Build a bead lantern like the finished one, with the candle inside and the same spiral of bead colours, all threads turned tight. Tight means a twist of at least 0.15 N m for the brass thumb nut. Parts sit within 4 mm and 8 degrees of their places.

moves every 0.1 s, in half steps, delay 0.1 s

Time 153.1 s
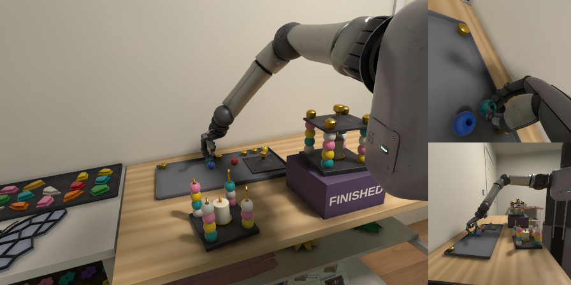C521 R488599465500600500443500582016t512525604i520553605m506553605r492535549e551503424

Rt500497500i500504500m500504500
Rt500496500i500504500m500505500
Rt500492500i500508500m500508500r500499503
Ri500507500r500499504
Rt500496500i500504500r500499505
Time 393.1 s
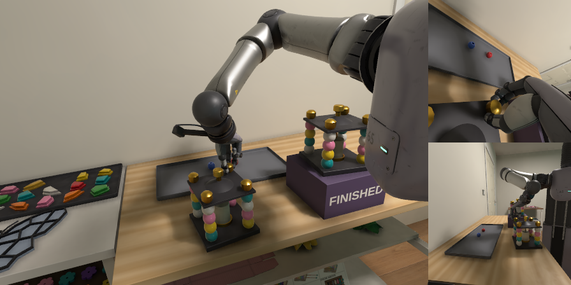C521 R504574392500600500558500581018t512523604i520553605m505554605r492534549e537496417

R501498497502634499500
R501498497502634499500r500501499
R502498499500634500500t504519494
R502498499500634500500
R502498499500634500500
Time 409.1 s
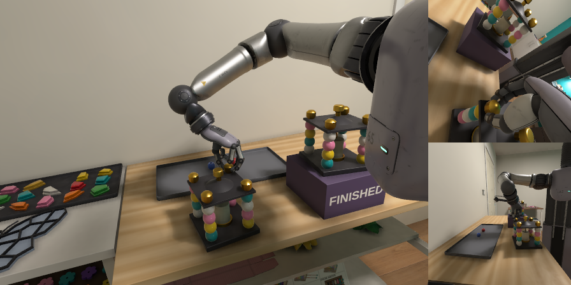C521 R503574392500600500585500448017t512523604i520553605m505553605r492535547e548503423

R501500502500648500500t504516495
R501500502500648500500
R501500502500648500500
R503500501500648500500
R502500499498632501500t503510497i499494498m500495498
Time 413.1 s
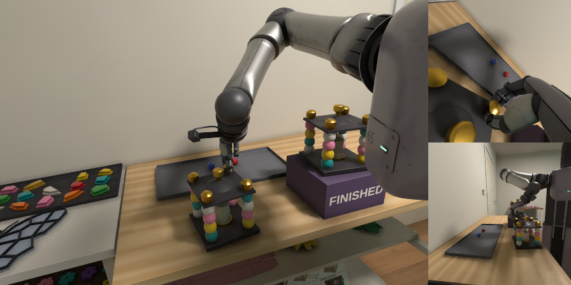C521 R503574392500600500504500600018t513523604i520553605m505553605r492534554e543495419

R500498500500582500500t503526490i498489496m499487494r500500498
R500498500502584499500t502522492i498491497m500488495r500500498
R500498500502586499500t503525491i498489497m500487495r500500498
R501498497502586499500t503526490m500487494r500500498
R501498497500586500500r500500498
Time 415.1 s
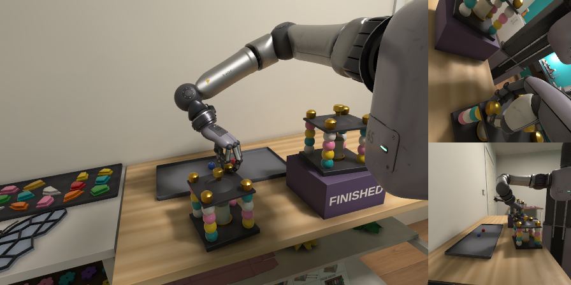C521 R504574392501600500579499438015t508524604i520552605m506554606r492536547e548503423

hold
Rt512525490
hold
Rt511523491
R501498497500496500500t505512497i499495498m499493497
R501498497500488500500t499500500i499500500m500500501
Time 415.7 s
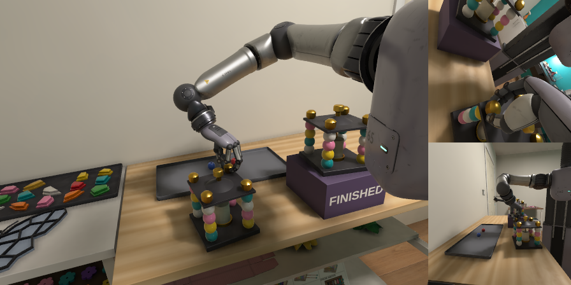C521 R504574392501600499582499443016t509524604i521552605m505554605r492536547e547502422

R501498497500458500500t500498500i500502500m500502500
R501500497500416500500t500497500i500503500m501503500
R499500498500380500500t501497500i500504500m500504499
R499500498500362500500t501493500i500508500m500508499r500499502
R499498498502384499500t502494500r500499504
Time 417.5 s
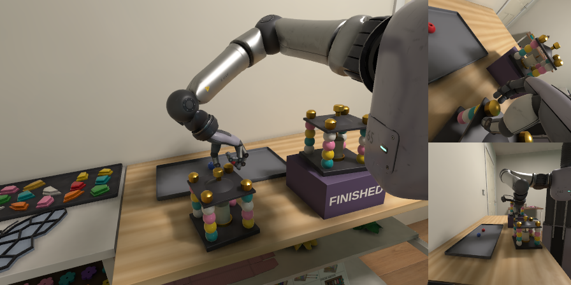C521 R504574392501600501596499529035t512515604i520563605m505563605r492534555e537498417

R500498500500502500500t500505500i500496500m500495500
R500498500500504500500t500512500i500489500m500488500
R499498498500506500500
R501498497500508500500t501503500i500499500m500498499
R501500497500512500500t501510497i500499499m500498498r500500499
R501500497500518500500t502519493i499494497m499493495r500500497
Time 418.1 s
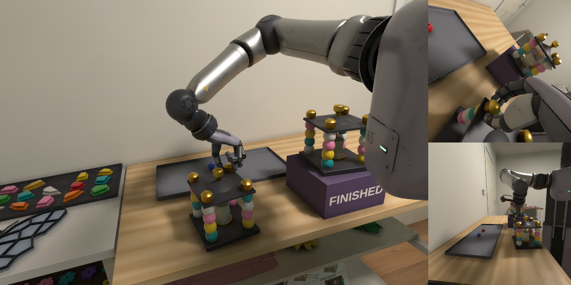C521 R504574392501600500597499526021t512521605i520556605m505555605r492534555e537498417

R502498499500528500500t503524491i499491497m499490496
R504498499500538500500
R504498499500544500500t503523491i498489497m500489496r500500498e516514511
R504498499500546500500t504524491r500500498
R504498499500546500500r500500498
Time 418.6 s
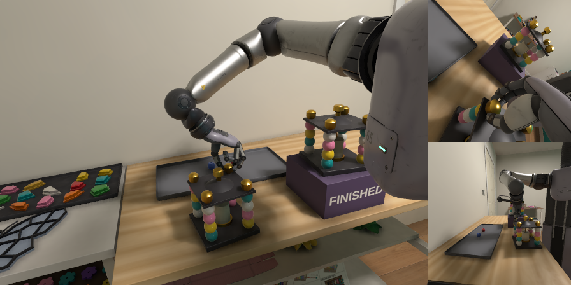C521 R503574392501600500600499501016t509524604i520553604m505554604r492534551e539500419

R503498497500546500500t507524491r500500498
R503498495500548500500
R503498495500546500500t510524491m499489496r500501498
R501498497500534500500
R502498499t511524491r500501498
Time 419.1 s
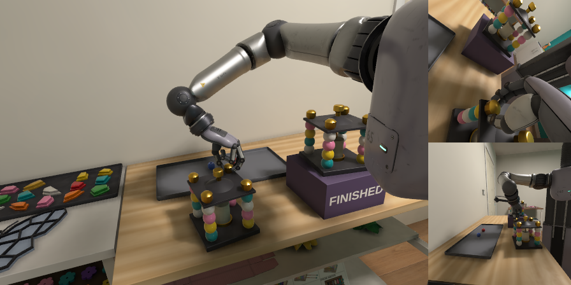C521 R504574391501600500595499470015t507525603i519553604m505552604r492535548e542501420

hold
Rt512524490r500501499
hold
hold
R502498499t513524490i498489496
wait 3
R504498501500492500500t509515496i499493498m500495498
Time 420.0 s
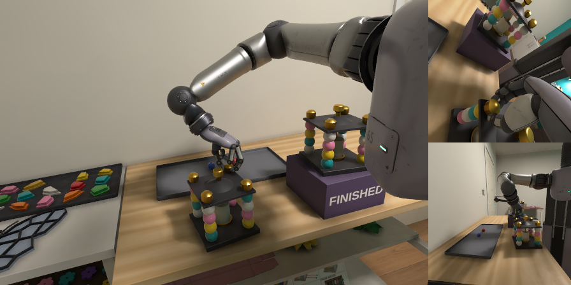C521 R503574391501600499594499467014t508525603i520553604m504552604r492536547e542502420

R504498501501478502500t502503500i500499500m500499500
R504498501501440502500t500499500i500501500m500501500
R503498501501400502500t500498500i500503500m500503500
R503500501502370499500t500498499i500504500m500504500
R501498497502364499500t501495499i500507500m500507500r500499501
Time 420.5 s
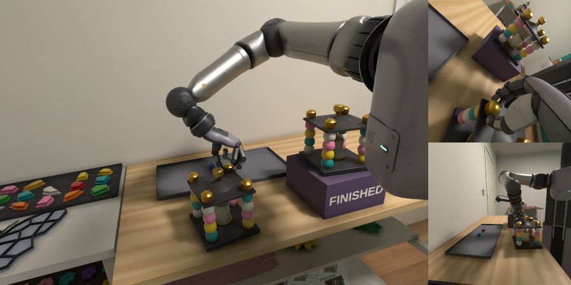C521 R504574392500600500599500512022t508521604i520556605m504554604r492536547e538499418

R501498496502398499500t503493500m500508501r500499504
Rt504494501i500504501m501506501r500498505
Rt504497501i500502501m501504501r500498505
Rr500499505
Rt501501500i500501500
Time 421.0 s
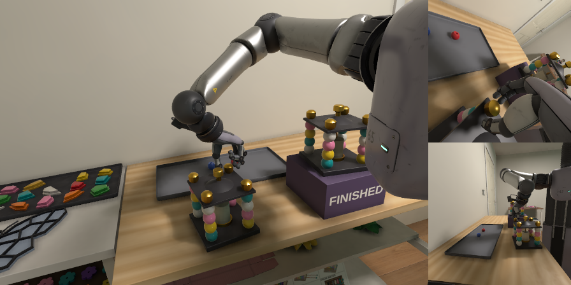C521 R504574392500600501584499554035t512515604i520562606m505563605r492533553e536497417

hold
Rt500509500i500491500m500491500
R501498497500502500500t500512500i500488500m500488500
R501498497500504500500t500509500i500494500m500492500
R499498498500506500500t501506499i499497499m500497499
R500498500500510500500t502515495i499494497m500496497r500500498
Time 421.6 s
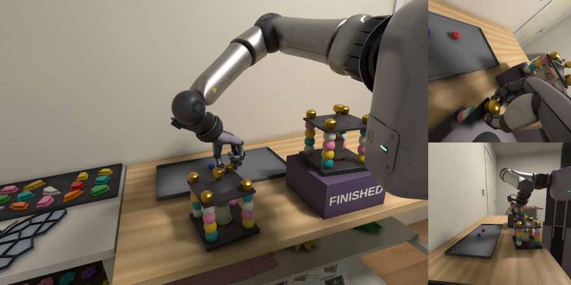C521 R504574392500600501585499553020t512522605i520555606m505554606r492534555e536497417

R502500499500516500500t503524491i498488496m499491495
R502498499500524500500t503524491i499488496m499490495r500500497
R502498499500534500500t504525490i498487495m499489495
R502498499500542500500i498487496r500500498
R504498499500546500500r500500498
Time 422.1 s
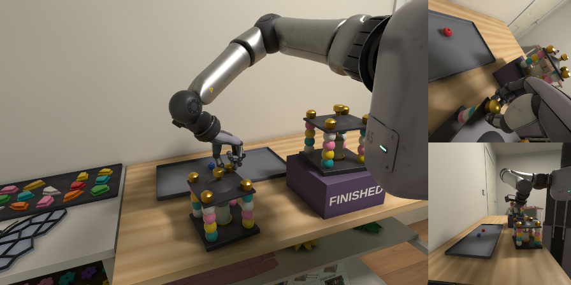C521 R503574392500600500592499540016t510524604i520553605m504553604r492534552e536498417

R503498497500546500500t507525490r500500498e509514508
R503498497500546500500
R503498497500546500500t510525491r500500498
R503498497500546500500
R501498497500540500500
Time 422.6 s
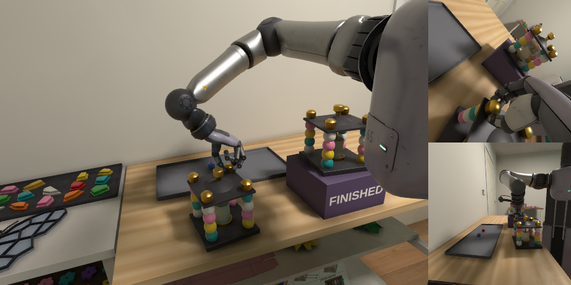C521 R504574392501600500600499509015t506525603i520552605m504552604r492534549e538500418

Rt513525490m501490496r500501499
hold
hold
R502498499t514525490r500501499
hold
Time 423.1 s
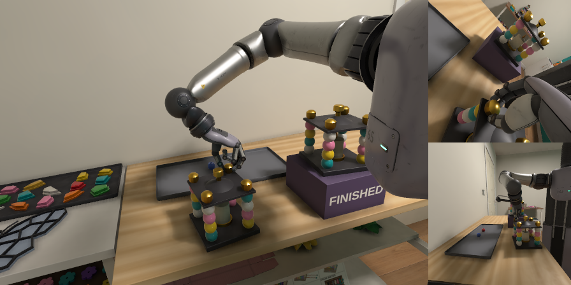C521 R504574391501600500600499495015t506525604i520553605m506552604r492535548e539500419

Rt512519494i498491497m499493498
R502498499500494500500t504507499i499497499m500497499
R502498499500480500500t500499500i500501500m500501500r500499501
R502498499500442500500t500498500i500502500m500502500
R502498499501400502500t501497500i500504500m500504500
R501498497501370502500t501497500i500505500m500505500
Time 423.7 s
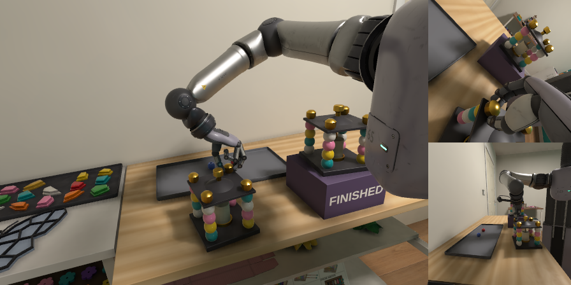C521 R504574392500600500598500521020t506522604i521555605m505555604r492534548e538499418

R501498497502364499500t504492500i500508500m500509500r500500503
R501498496502400499500t505493500m500507501r500499505
Rt505496500i499504500
R499498498500480500500r500500504
R499498498500494500500
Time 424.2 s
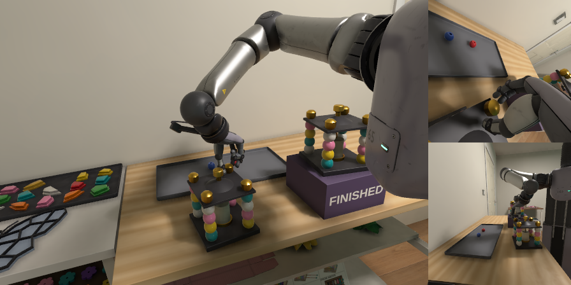C521 R504574392500600501566499575035t511515604i520562605m505563605r492533553e536496417

Rr500500502
hold
R501500497500502500500t501508501i500492500m500492500r500500501
R499500498500504500500t501512501i500489500m500488500
R499500498500506500500i500490500
R499498498500506500500t501507498i500497499m500497498r500500499
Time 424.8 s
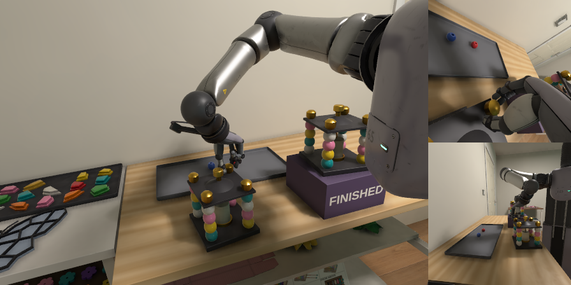C521 R504574392500600501566499575021t512521605i520555605m505555606r492534556e536496417

R501498497500510500500t502516494i499494497m499494496r500500498
R501500497500514500500t503527488i498488495m499489494r500500497e501510502
R502498499500524500500t503528488i498487495m499489495
R502498499500532500500t503528488i498485495m500488495r500500498
R502498499500540500500r500500498
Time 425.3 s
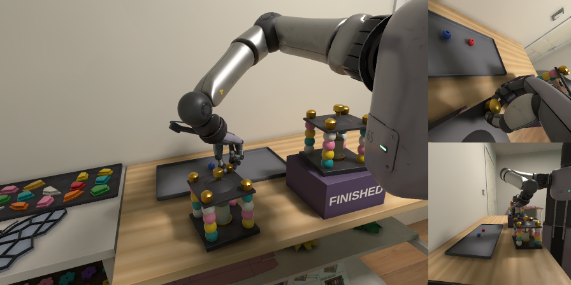C521 R504574391500600500574500568016t512525604i520554605m504553604r492534553e536498417

R502498499502544499500r500500498
R502498499500546500500t506528488r500500498
R503498497500548500500
R503498497500548500500t509528488m499487495r500500498
R503498497500548500500
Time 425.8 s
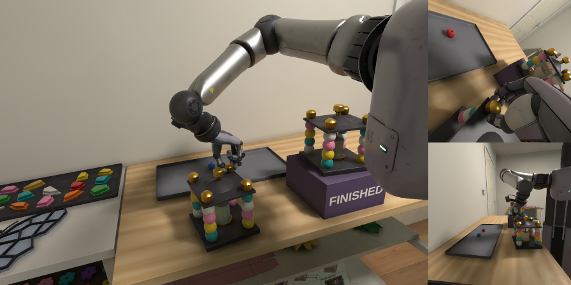C521 R503574392501600500591499542015t507525604i521552604m506553604r492534550e536499417

R503498497500540500500t512528488r500501498
hold
Rt515528488i496489496
hold
Rt516527489m499488495r500501499
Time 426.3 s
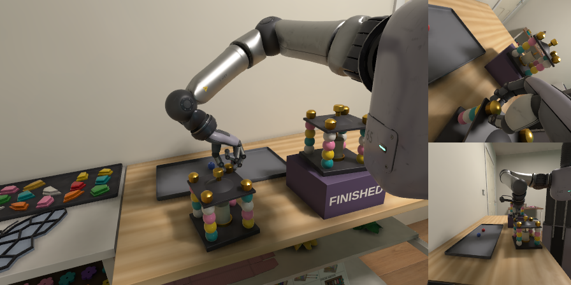C521 R504574392501600500597499523015t506525603i521552605m505553604r492535548e537499417

hold
Rt515526489m499490496
Rt515525489i498488495m500491496
R500498500501506502500t514524490m500493497
R501498502501516502500t514524490
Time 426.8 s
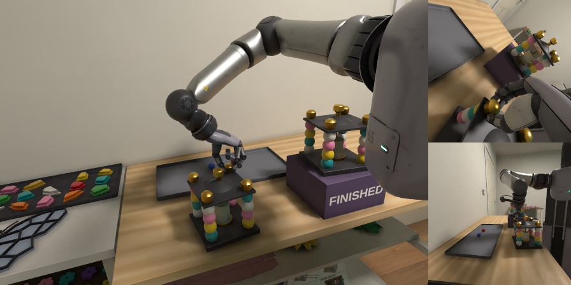C521 R504574391501600500597499523015t509525604i520553605m505551604r492536547e537499418

R501498502500526500500
R501498502500532500500t514526489i498486495m500493497
R501498502502528499500
hold
hold
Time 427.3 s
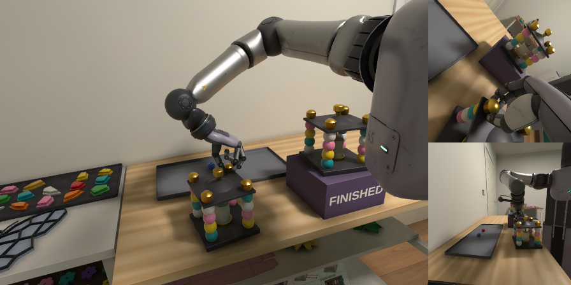C521 R504574391501600500600499507014t508525604i521553605m505551604r492536547e538500418

R501498504t516525489
hold
Rt516524490
R502498499500500500500
hold
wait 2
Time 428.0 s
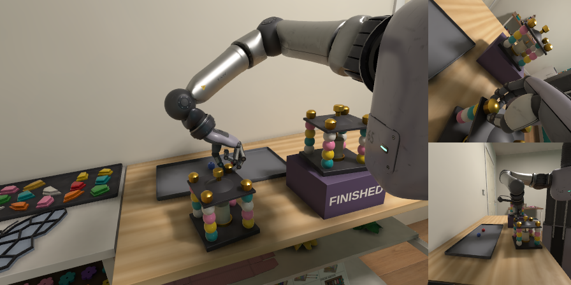C521 R504574391501600500600499506014t509525604i521553605m505550604r492536547e538500418

R501498497500500500500
hold
Ri496485494m500495498
hold
R501498497500500500500
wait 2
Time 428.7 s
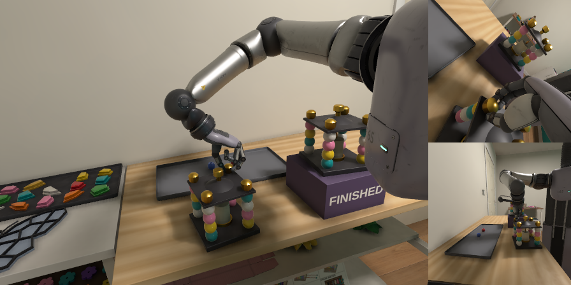C521 R504574390502600500600498507012t512526604i519554605m505547603r492536547e537500418

Rt512523490m500499500
Rm500501501
Rt510519492i499487495
R501498508t505508498i499494499
R502498512501498502500t500499500i500501500m500500499
R502498512501494502500t500498500i500502500m500501499
R501498510501490502500t502497500i500503500m500503500
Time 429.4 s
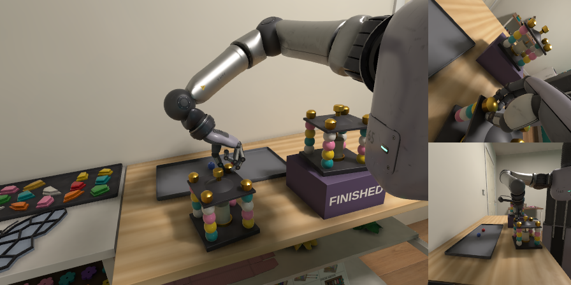C521 R504574390501600500600499507015t511524604i518555605m505548603r492536547e538500418

R497480505t502497500i500504500m500503500
R492458503503494501500t502493500i500508500m501512501r500499503
R479448494501486502500t502493500i501505500m501514501r500498505
R465452484501472502500t501495500m501513501r500498505
R455464477500462500500t500498500i501501500m500505501r500499505
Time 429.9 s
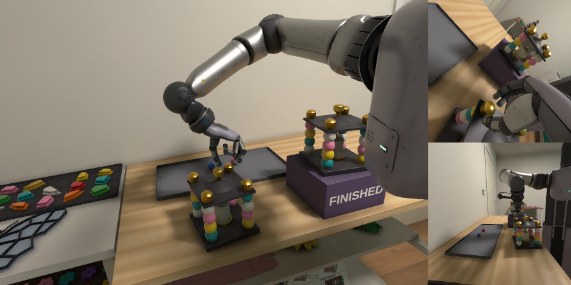C521 R502568391500600500599500514033t513516604i519562605m505561604r492534550e537496417

R450476476500456500500m500500501r500500504e451468461
R451484478500456500500t500501500
R451490480501454502500
R451494478501454502500e460480461
R448496477499456503500e458476455
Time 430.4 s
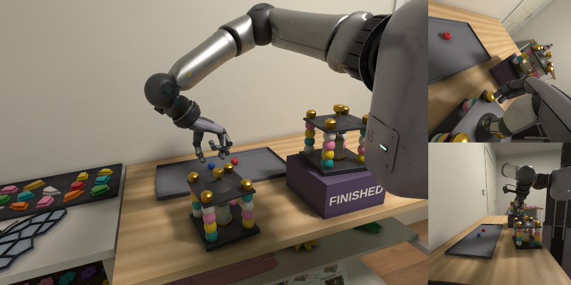C521 R492564387500600500590500544035t513515604i520563605m506563605r492534555e528491409

R448500477498462501500e460480456
R451504480500472500500
R466506486
R480504492
hold
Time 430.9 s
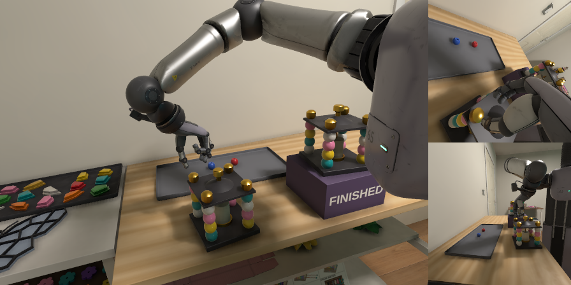C521 R483565384500600500579500562035t513516604i520563605m506563605r492534555e521489402

hold
hold
R503512495
R502526493501500502500
R502536493
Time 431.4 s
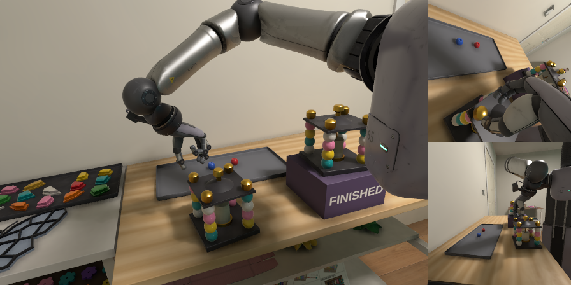C521 R482566383500600500578500562035t513516604i520563605m506563605r492534555e520490402

R503536495
R501532497
R501528497t500504500i500496500m500496500
R501518497500502500500t500511500i500488500m500488500
R501510497500504500500
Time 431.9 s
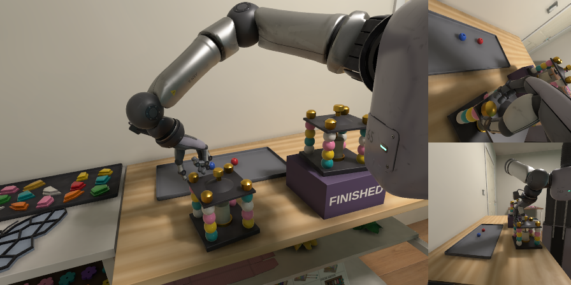C521 R482573383499600500578501562031t513517604i520561605m506561605r492534555e518493401

R501502497500504500500t500503500i500499500m500498500
R501500497500506500500t501510497i499499499m499499498r500500498
R501500497500512500500t502520493i499494497m499494496
R501498497500518500500t502524491i499490497m499491496r500500497
R504498499500526500500i499491497
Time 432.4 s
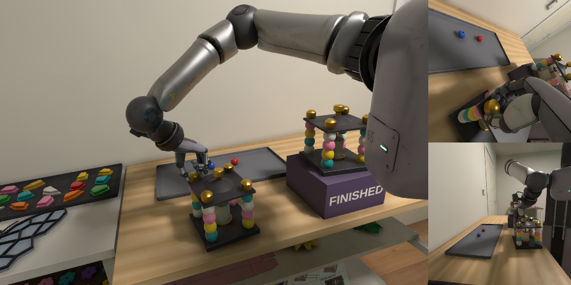C521 R482574383499600500581501558018t513524604i520555605m505554604r492534553e518494401

R504498501500532500500t503524491i498487496m500490496r500500498
R504498501500538500500r500500498
R504498501500540500500r500500498
R504498499500540500500r500500498
R504498499500540500500
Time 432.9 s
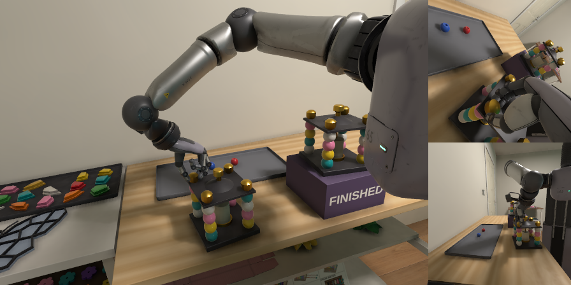C521 R482574383499600500593501538016t510524604i520553605m505553604r492534550e518495402

R505498496500540500500t507525490r500501498
R505498496500540500500
R505498496500540500500t510525490m500490496r500501498
R505498496500540500500
R505498496500540500500
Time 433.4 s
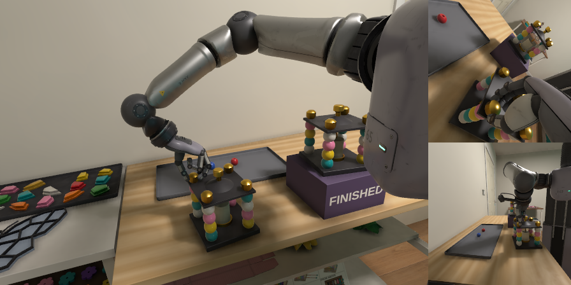C521 R482574383499600500599501511016t508524604i520553604m505553604r492535548e519497403

R505498496500540500500t511525490r500501499
hold
R503498497502516499500
Rt513526490
R503498497500504500500
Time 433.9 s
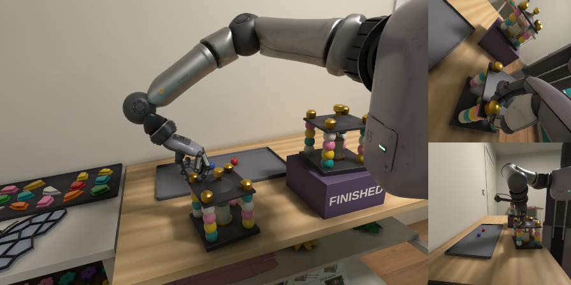C521 R482574383499600500600501492016t508524604i520553604m505553604r492536547e520497404

hold
hold
R505498496500514500500
R505498496500526500500t514526489
R505498496500536500500
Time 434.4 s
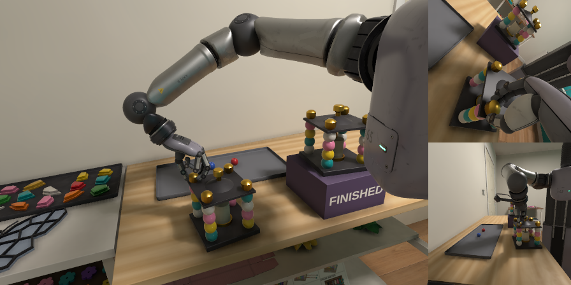C521 R482574383499600500599501490016t509524604i520553605m505553604r492536547e520498404

R505498496500540500500
R503498497500542500500
R503498497499542498500
R505498496499530498500
R505498496500518500500
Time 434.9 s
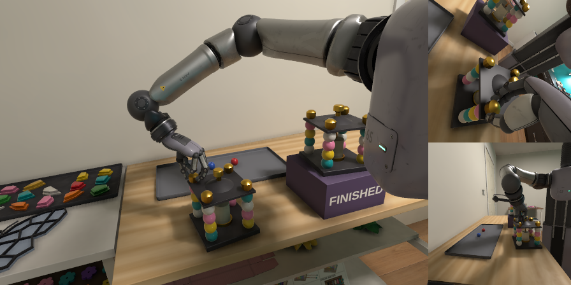C521 R482574383499600500593501463016t510524604i521553605m506553604r492536547e523498407

hold
Rt514526489i497489496
hold
hold
R503498497500500500500
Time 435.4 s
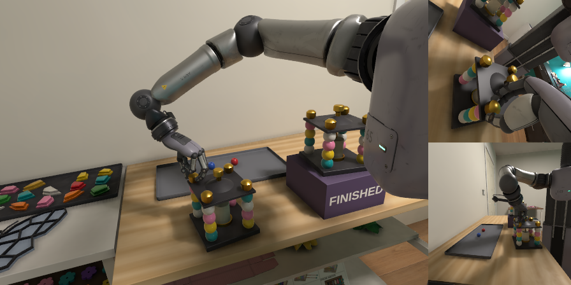C521 R482574383499600500591501458016t511524604i520553605m506553604r492536547e523498408

Rt515527488
hold
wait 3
R505498503502498499500t506514496i499493498m499496499
R505498503502496499500t500499500i500499500m500499500
R507498502502492499500t500499500i500502500m500502500
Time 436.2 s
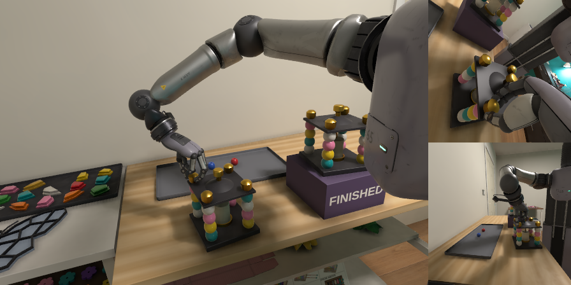C521 R482574382499600500592501460017t513523604i520554605m505552604r492536547e523498407

R504494501500492500500t501498500i500503500m501503500
R503476497500492500500t501498500i500504500m500504500
R505454490500492500500t501494499i500508500m500508500r500499502
R512446473500484500500t501494500i500506501m500507501r500499504
R520454458500472500500t500496500i500504500m500506501r500500505
